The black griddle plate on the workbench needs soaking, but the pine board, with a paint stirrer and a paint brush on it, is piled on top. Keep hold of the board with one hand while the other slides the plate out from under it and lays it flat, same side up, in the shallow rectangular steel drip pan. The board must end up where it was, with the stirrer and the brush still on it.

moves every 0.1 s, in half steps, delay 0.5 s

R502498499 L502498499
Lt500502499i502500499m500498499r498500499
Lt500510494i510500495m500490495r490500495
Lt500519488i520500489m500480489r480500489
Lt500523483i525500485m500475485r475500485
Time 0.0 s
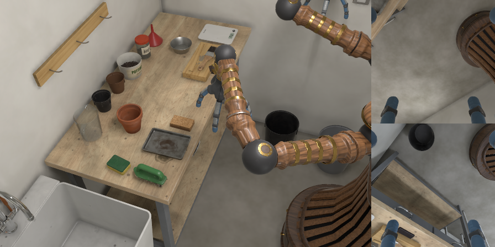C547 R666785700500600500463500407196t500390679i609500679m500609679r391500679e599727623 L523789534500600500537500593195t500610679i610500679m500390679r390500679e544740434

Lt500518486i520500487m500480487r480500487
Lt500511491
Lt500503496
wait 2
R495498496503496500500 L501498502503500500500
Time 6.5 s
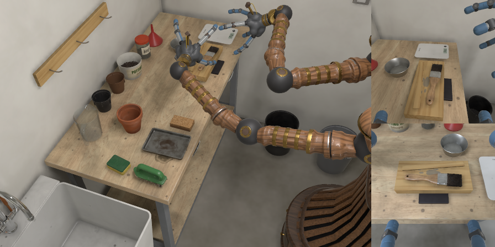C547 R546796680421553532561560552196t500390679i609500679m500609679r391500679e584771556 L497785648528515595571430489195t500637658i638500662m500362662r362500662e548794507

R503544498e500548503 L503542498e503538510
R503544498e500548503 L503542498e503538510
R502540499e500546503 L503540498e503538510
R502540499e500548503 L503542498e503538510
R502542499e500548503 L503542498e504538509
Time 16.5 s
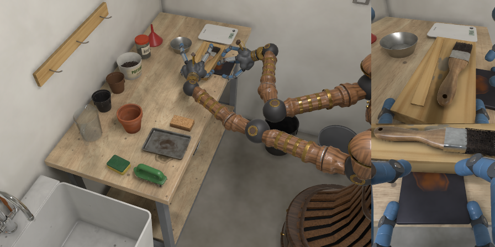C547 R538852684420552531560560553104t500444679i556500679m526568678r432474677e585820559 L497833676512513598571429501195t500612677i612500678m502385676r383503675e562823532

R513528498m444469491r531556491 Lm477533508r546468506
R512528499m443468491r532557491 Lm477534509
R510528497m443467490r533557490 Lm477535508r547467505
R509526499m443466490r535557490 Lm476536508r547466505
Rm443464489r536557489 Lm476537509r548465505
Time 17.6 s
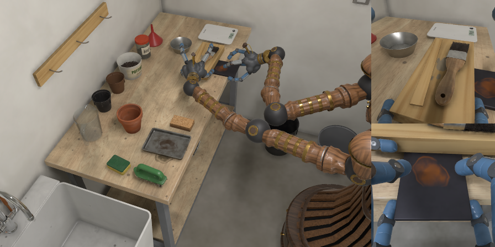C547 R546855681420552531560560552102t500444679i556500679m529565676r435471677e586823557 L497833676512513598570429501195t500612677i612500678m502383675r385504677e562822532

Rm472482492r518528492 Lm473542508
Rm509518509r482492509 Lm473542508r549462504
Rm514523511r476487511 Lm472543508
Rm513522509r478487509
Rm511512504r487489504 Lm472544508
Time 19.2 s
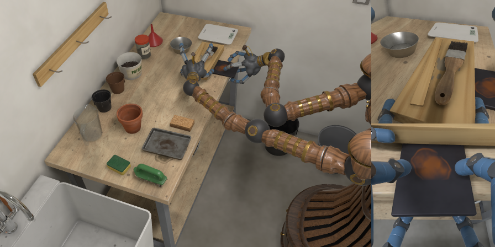C547 R546859681421553531561560552093t500444679i556500679m500556679r444500679e586824556 L496833677511514598571429502195t500612677i612500678m501385676r385505677e562823532

Rt500482500i519500500m500519500r481500500
Rt500484500i519500500m500519500r481500500
Rt500484500i519500500m500519500r482500500
Rt500481499i518500499m500518499r482500499
Rt500488500m500512500
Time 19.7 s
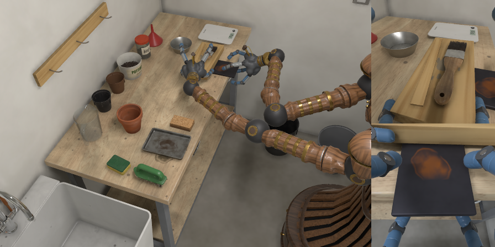C547 R546859681421553531561560552129t500425679i574500679m500574679r426500679e586824556 L496833677511514598571429502195t500612677i612500678m500384675r386506677e562823532

Rt500493500m500506500r493500500
Rt500498500i502500500 Lm471547508
Rt500499500
R502494499
R500478500
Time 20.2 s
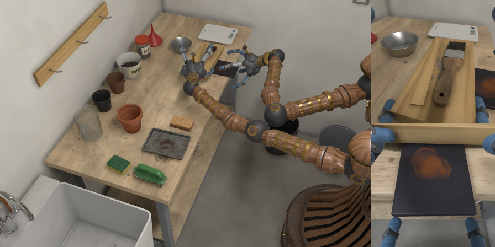C547 R546859681421553531561560552187t500397679i604500679m500603679r397500679e586824556 L496833677511514598571429502195t500612677i612500678m500384675r386506677e562823532

R499462498 Lm471548508
R496446498
R494438499t500502500i499500500r501500500e495466506
R490448503t500505501i493500502m500494502r507500502e495468506
R483464504t500503500i497500500m500497500r503500500
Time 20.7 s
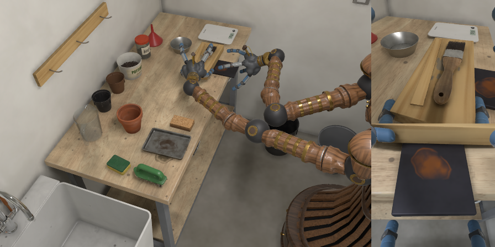C547 R546859681421553531561560552196t500390679i610500679m500610679r390500679e586824556 L496833677511514598571429502195t500612677i612500678m500384675r386506677e562823532

R479480508t500504501i493500502m500493502r507500502
R479492508t500512503i481500504m500481504r518500504
R488498504t500503499i498500499m500498499r502500499
R496500498i501500498m500501498r499500498
R500500497t500498498i506500497m499510497r490500497
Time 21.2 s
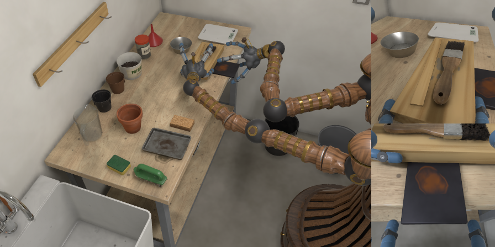C547 R544846682421553531561560552196t500392679i608500679m500609679r392500679e585816557 L496833677511514598571429502195t500612677i612500678m500384675r386506677e562823532

R503500498t500502499i499500498r493500498 Lm471549508r550462504
R505500497t500504500i499500500m500501500r499500500
R505502497t500508501i489500502m500485502r514500502
R503502498t500503500i498500500m500498500r502500500
R503502498t500502500i497500499m500496499r504500499
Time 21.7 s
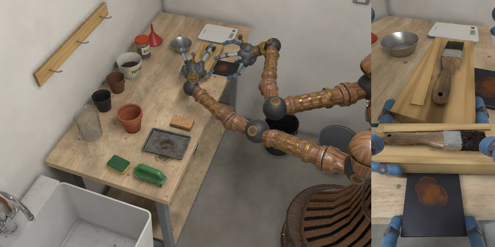C547 R540844684421553531561560552182t500399680i599500680m501600680r401500681e584815558 L496833677511514598571429502195t500612677i612500678m500384675r387506677e562823532

R504502495i499500498m500505498r500500498
R504502495t500503499i497500499m500503499r506500499
R505502497t500502500i495500500r504500500 Lr550462505
Rt500505500i494500500r505500500
R505500497t500502500r500501500
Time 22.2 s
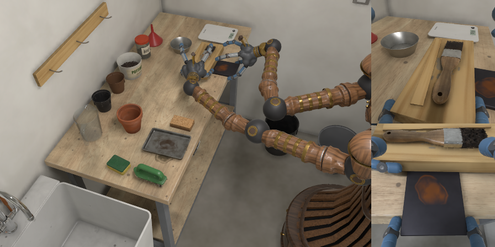C547 R540845683421553531561560552174t500405680i594500680m500598680r403500681e585816558 L496833677511514598571429502195t500612677i612500678m500384675r387506677e562823532

R505502497t500505500i494500500r499501500 Lm472550508
R505502497t500505500m500496501r503501500
R505502497t500505501i486500501m500485503r515500501
R505502497t500515501i471500499m500467504r533500501
R503502498t500516501i470500498m500466503r534500500
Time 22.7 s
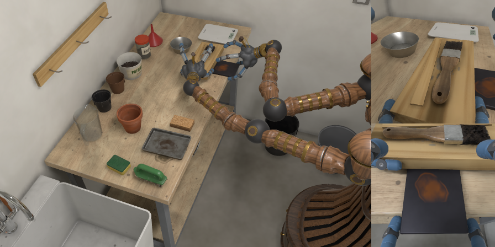C547 R541846683421553531561560552177t500407679i590500679m500603679r406499679e585817558 L496833677511514598571429502195t500612677i612500678m500384675r387506677e562823532

R503498498t500523499i465500494m498456500r545502497
R503494498t500514499i480500497m496462500r539505497
R502494496t500509499i488500498m493463499r539508496
R502496496t500501500i500500501m491469500r533511497 Lr549462504
R502496496t500489500i530500504m490487497r506508499
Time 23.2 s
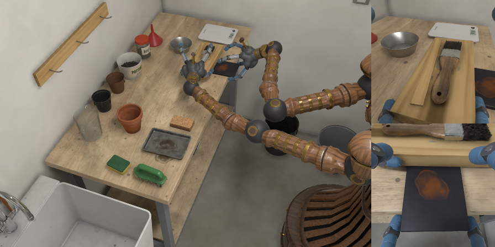C547 R542848683421553531561560552160t500416680i574500679m502596680r411498679e585818557 L496833677511514598571429502195t500612677i612500678m500384675r387506677e562823532

R503494498t500492500i528500504m489484496r509510499
R504494499m492485495r508512498
R506496498t500503500i494500500m499498499r502511500 Lm471551507r548462504
R505498497t500509499i480500498m502493501r510508500 L507494490
R505498497t500517497i469500494m503482500r521506498
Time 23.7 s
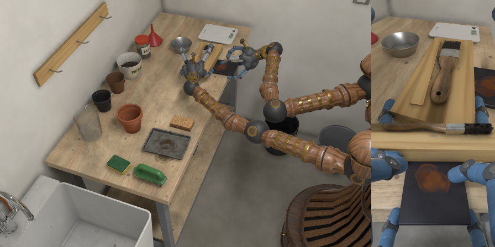C547 R543849682421553531561560552125t500438679i543500675m510582681r423487680e585819557 L496833677510514599571430502195t500612677i612500678m500384675r387506677e562823531

R507498495t500524495i464500489m504464496r536504494 Lm471550507r548462504
R507498495t500520495i472500490m503464494r536504493e500500497
R503498498t500491502i522500505m503495500r503503501
R503496498t500486504i530500508m503502501r496503502
R503496498i529500508m504504502r491502504 Lm471549507r547462504
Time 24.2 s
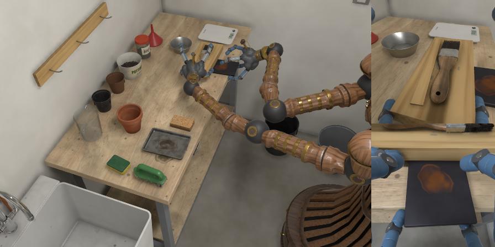C547 R543850682420553530560561551125t500433679i560500679m496578678r425496679e585819558 L496833677510514599571430502195t500612677i612500678m500385676r387507677e562823531

R505496497t500500501i508500501m506495500r499501501
R507498495m507492500r501499500
Ri498500500m505498499r503499499
R505496494t500502500i496500500m504494499r505499499
R504496495t500506499i489500498m503487497r512500498
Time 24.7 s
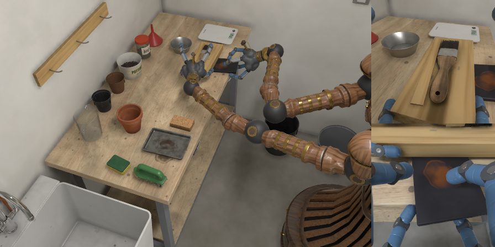C547 R544852682421553531560561551099t500443678i548500677m496562679r444500678e585819557 L496833677510514598571429503195t500612677i612500678m500385676r387507677e562823531

R505496497t500511497i482500496m503478495r518500496 Lm471548507
Ri485500496m502480495r515500496
Rt500495501i509500502m503495500r493501501 Lr547462504
Rm503499501r489502503
Rr487503503
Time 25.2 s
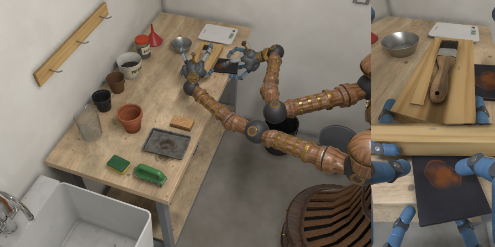C547 R544852682421552531560561552101t500443679i556500678m497564680r443500679e585820557 L496833677511514598571430502195t500612677i612500678m500385676r387507677e562823531

Rm506496500r494501501 Lr546462504
Rm507494499r500500499
R503496498 Lm471547507
R504496495m508492498 Lm471547508
R505496494m508492498r501500500
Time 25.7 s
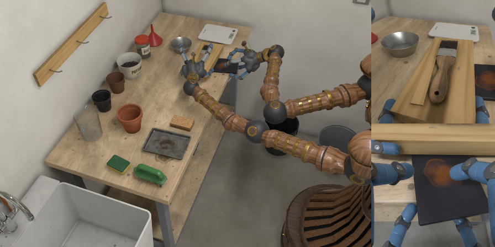C547 R545853682421553531561561551093t500447678i551500678m496559679r447500678e585820557 L496833677511514598571430502195t500612677i612500678m500385676r387507677e562823532

R508496494m508491498
R508496494m507491498
hold
Rm505491497 Le502488503
R507494495
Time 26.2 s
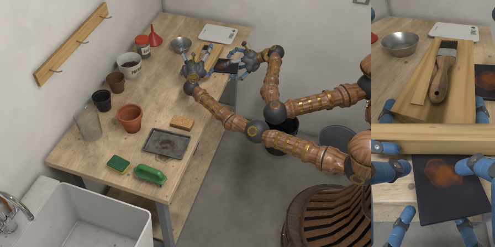C547 R545853681421553531560561551097t500444679i556500679m498560680r443500679e585820557 L496833677511514598571430502195t500612677i612500678m500385676r387507677e562823532

R519492489m504491497
R533490484
R545488480 L507502493
R547488479e501498492 L507508493
R536490482m501496499 L507512493
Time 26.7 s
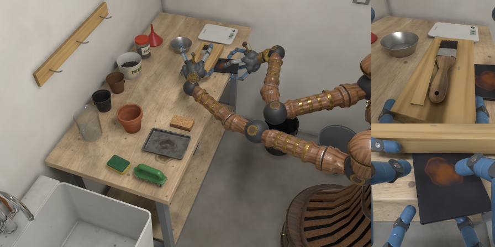C547 R546853681421553531560561552094t500444679i556500679m501557679r443500679e585820556 L496833677511514598571429502195t500612677i612500678m500385676r387507677e561822531

R526496489m497504501 L505512494m471548507r546462504
Rm496506502 L507508495r545461504e503492505
R503502498 Lr542457504e502490503
Rm498503501 Lr540457504
R502498499 Lt500502499i503500498m473543506r537456503
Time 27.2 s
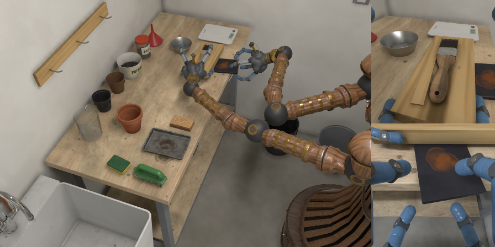C547 R555851677421552531561560552087t500444679i556500679m505550677r443500679e586820554 L496835677511514598571429502195t500612677i612500678m500385676r388508677e562822532

L506494498t500504498i504500497m473541506r533456503
L507492500m474540505r531456502
Lm474539506r530456503
L508498494500500500500m474538506r528457503
R502498499 Lm475537506r527457503
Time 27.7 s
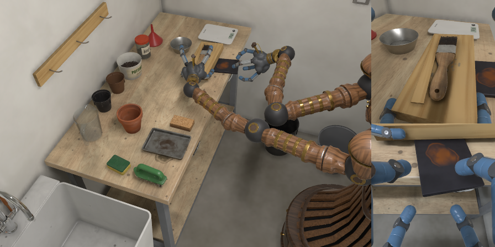C547 R557851676421553531561560552092t500444679i556500679m500555679r443500679e586820554 L496836677511514598571429502195t500612677i612500678m499387677r392514678e561821531

Lm475535505r526456502
Lm475534505r524457502
Lm476533505r523457502
R500500497 Lm476531505r522457502
Lm477529505r521457502
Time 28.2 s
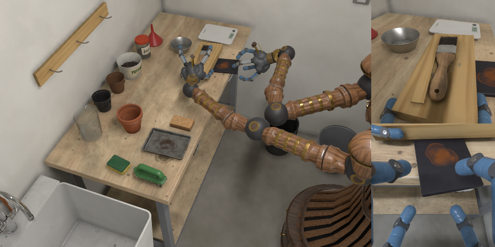C547 R558851677421553531561560552092t500444679i556500679m500556679r443500679e586820554 L495836676511515598570429503195t500616675i616500675m499389677r391514677e562820533

L505496494500500500500t500501499i501500499m477527504r519457502
R502496499 L504498492t500506495i507500495m478519502r511458499
Lt500508495i509500495m479513500r507459498
R498500497 L510500497m480512500r505461496
L509502499t500503498i504500498m482510500r506465497
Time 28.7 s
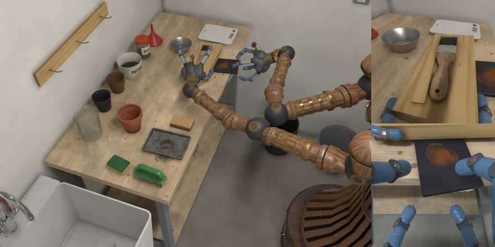C547 R557851676421553531561560552092t500444679i556500679m500556679r443500679e586820554 L495836676510514598570429503195t500616675i616500675m498389677r390513677e562820532

Lm483509501r508468498
R500500500500500500500 L507498495500500500500m484506500r510472499
R499500498 L505500494m485505501r511474501
Lm486503500r513479502
Lm487503501r514482504
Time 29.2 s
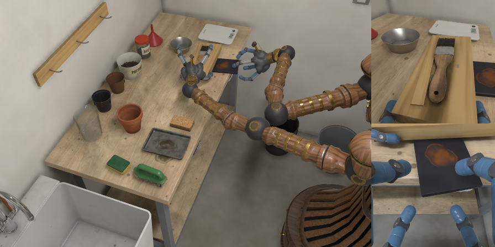C547 R558851677421553532561560551093t500444679i556500679m500556679r443500679e586820555 L495835675511514598569428503195t500624670i624500670m496387674r380499671e562819533

Lm488503500r514485504
Lt500501500i501500499m504493497r501511502
Lt500506495i506500495m505487492r495513497
L505504497t500512490i513500492m505478487r486512493
Lt500511490i513500493m504482490r485506492
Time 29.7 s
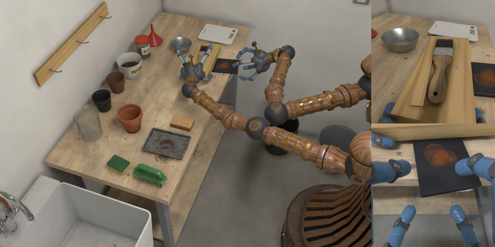C547 R558851677421553532561560551093t500444679i556500679m500556679r443500679e586820555 L495835675512514598568426502195t500624669i624500670m495381672r374489667e562819533

Lm501483490r491500495
L510500497i503500498m499486490r498498499
Lm498488491
R500500497 L507498495500500500500m496487490
Lm496488491
R499500498 L509500496m495488490
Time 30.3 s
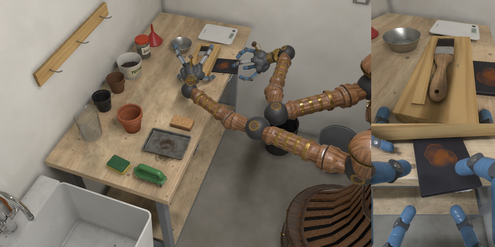C547 R558851677421553532561560551093t500444679i556500679m500556679r443500679e586820555 L494835675511514598569428502195t500636660i637500663m502367665r362502661e562819533

Lm494488490
R500502497
L505498494500500500500m493486489
hold
Lm493486488r500498499
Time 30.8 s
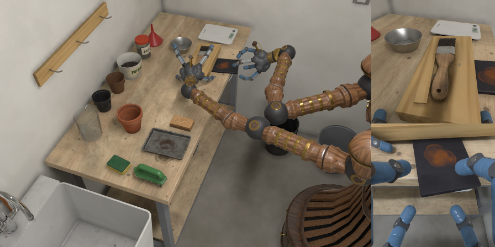C547 R558850677421553532561561551093t500444679i556500679m500556679r443500679e586820555 L493835674511514598570429502195t500637659i638500662m504363663r362500662e562819533

R499502496 L505500494499498498500m493486488
Lm492486488
Lr498499499
Lr497499498
hold
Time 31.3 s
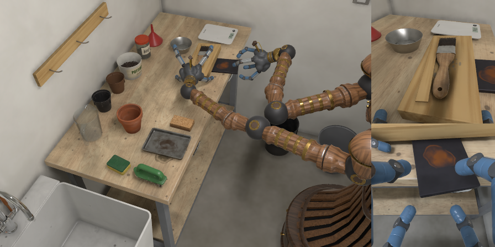C547 R558850677421552532561561551093t500444679i556500679m500556679r443500679e586819555 L493835673511513598571429502195t500637659i638500662m502363663r362501662e562818533

Lr499500499
Lm496488490
Lr499501500
Rt500498500i501500500m500502500r499500500 Lm497488490
R501494502t500493500i507500500m500508500r493500500 L499498481
R501488502t500487500i512500500m500513500r488500500 L495488465
R500478503t500484500i517500500m500517500r483500500 L492482457
R499466508t500482500i519500500m500518500r482500500 L496482463m499492493
R495460513t500482500i519500500m500519500r481500500 L503484476m503501500
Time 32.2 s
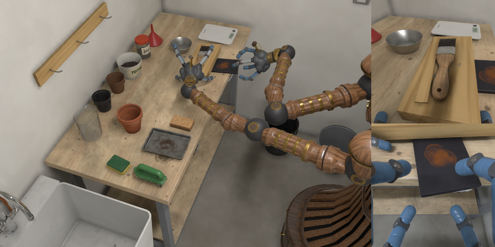C547 R558850677421553532561560551093t500444679i556500679m500556679r443500679e586820555 L493834674511513599571430502195t500637659i638500662m499361661r362500661e561820531

R488464518t500482500i519500500m500519500r481500500 L504492488m504504503
R479472522t500484500i519500500m500519500r481500500e495480521 Lm504505503
R468478525t500483500i519500500m500519500r481500500e496484522
R466482524t500484501i518500500m500518500r482500500e497490520 L503496498
R466482524t500488501i514500500m500514500r486500500
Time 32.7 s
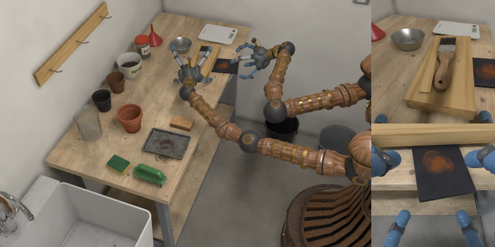C547 R557845679421553532561560551132t500424679i575500679m500575679r425500679e585818557 L491831666510514599570429503195t500637659i638500662m496356658r361500662e554824519

R466482524t500493500
R469484522t500494499i503500500r497500500
R476486517t500497499
R484490512
R490494507t500501500
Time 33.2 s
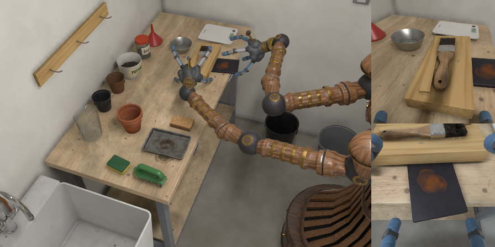C547 R549839686421553531561560551189t500396679i605500679m500605679r395500679e584813562 L491831666510514598570429503195t500637659i638500662m500362662r361500662e553825517

hold
hold
hold
hold
hold
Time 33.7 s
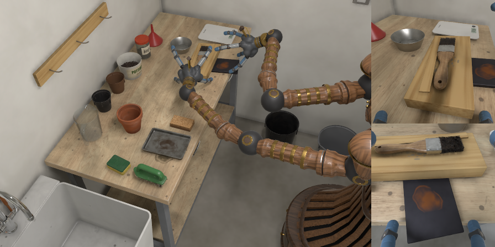C547 R542835692421553531561560551196t500390679i610500679m500610679r390500679e583811567 L491831666510514598570429503195t500637659i638500662m500362662r361500662e553825517

L502496496
hold
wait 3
Re502532506
Re504556509
Re506560515
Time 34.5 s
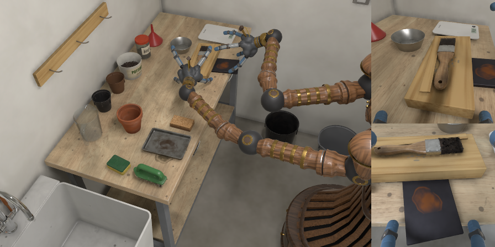C547 R542835692421553532561560551196t500390679i610500679m500610679r390500679e583811567 L491831666510514598570429503195t500637659i638500662m500362662r361500662e553824517

Re507556517
Re508550514
hold
hold
hold
hold
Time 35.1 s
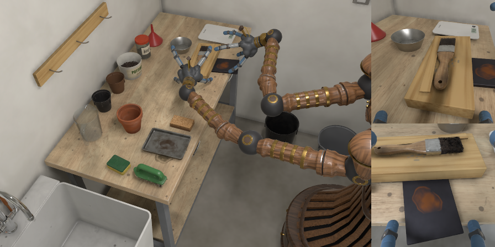C547 R542835692421553532561560551196t500390679i610500679m500610679r390500679e584820569 L491831666510514598570429503195t500637659i638500662m500362662r361500662e553824517

R500508500
R498520501i499500500m500499500r501500500
R496528501
R497528500t500503500i497500500m500497500r503500500
R499518496t500504501i496500501m500496501r504500501
R500508493t500510503i486500504m500486504r514500504
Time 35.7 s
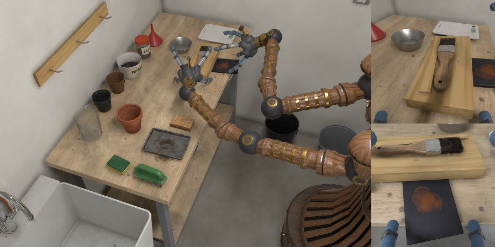C547 R542835692421553532561560551196t500390679i610500679m500610679r390500679e585826570 L491831666510514598570429503195t500637659i638500662m500362662r361500662e553824517

R500506493t500520505i470500506m500469506r530500506
R497508492t500523504i465500505m500464505r536500505
R494506492t500526502i460500501m499455503r545500503
R493506490t500519500i472500498m495463500r537502500
R499504491t500513499i481500497m494471498r528504498 L506498501
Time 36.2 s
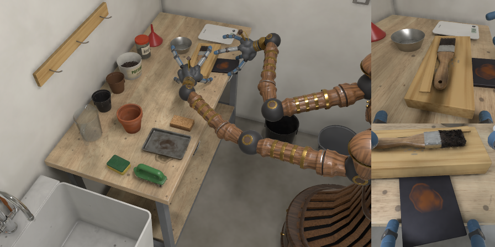C547 R541842692421553532561560551195t500393679i607500680m500608679r393500679e586830569 L491831666510514598570429503195t500637659i638500662m500362662r361500662e553824518

R497502490t500504499i495500498m492476498r523504498 L510496507
R497500490t500494499i509500500m490486499r512504499 L514494512
R496500488t500489497i522500498m489498497r500508497 L515494514
R498500487t500481496i534500496m489512496r485509495 L516496516
R500502486t500493496i520500496m489504496r491508495 L516498516
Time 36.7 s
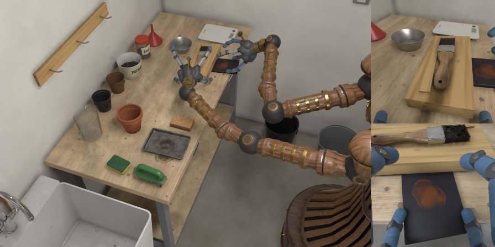C547 R541844690422554531562560551136t500425684i561500684m509580684r422494684e586831568 L491831666510514598570429503195t500637659i638500662m500362662r361500662e553824518

R501506487t500492498i516500497m488509497r484506496 L513498515500498500500
R502510489t500500499i504500499m486506498r490506497 L513496515
R504508488t500498500i504500500m484508498r491505498 L513496511
R505510489t500502500i499500500m482505498r497504499 L510496507
R504512492i498500500m481505499r497504500 L506498505
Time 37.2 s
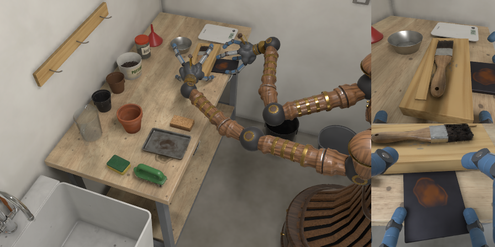C547 R540845688421553532561559552144t500419681i573500682m512582681r424493682e587833565 L493831670510514598570429503195t500637659i638500662m500362662r361500662e555823522

R504514492t500504500m483501500r501502501 L508498504i499500500m500501500r501500500
R507514493t500502500m486496501r504502501 L508498504t500497502i496500503m500504503r505500503
R505516494t500507501i491500501m487488502r512502501 L507500503t500498502i498500501m500502501r503500501
R505516494t500517500i476500500m487474500r526503499 Lt500499501i498500502m500502502
R503514493t500520499i471500499m485470499r531505498 L504502495t500497502i494500504m500506504r504500503
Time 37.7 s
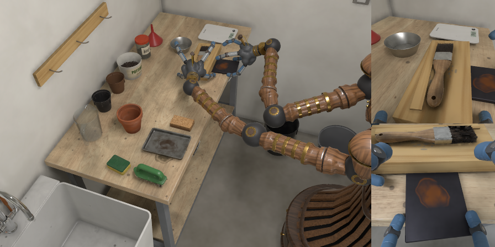C547 R540845687421552532560559554152t500413679i588500679m512585678r414499678e587834563 L495831675510514599570429503195t500637659i638500662m500362662r361500662e558821527

R503510493t500523497i465500495m483460495r540506494 Lt500496504i496500502m500505502r504500502
R501506494t500513498i479500497m481465496r535508495 L505502494m500503501r505500502
R499504496t500487501i519500501m480501501r499510500 Lt500497503i498500500m500502500
R498502494m476504501r497513500 L504500492t500501499i501500499m500500499r499500499
Rm474504501r497514500 Lt500497502i495500502m500506503r504500502
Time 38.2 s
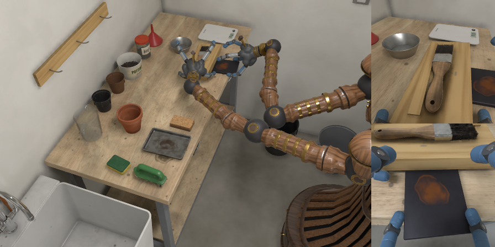C547 R541847686421552533561558553137t500422679i578500680m517578678r421494679e588835563 L496831677510514599570429503195t500635660i635500664m500365663r365500663e560820530

Rm472502501r498513500 Lt500494503i490500504m500510505r510500505
Rm471500501r499511501 Lt500499501i500500499m500501501r501500501
R502510496m469499501r499511501 Lt500500501i503500498m500497498
Rt500497500i504500500m467501501r497512501 L505496497t500505497i509500496m500491495r492500496
R502504496t500491500i509500500m466507500r491513500 L504496495t500503498i505500498m499492496
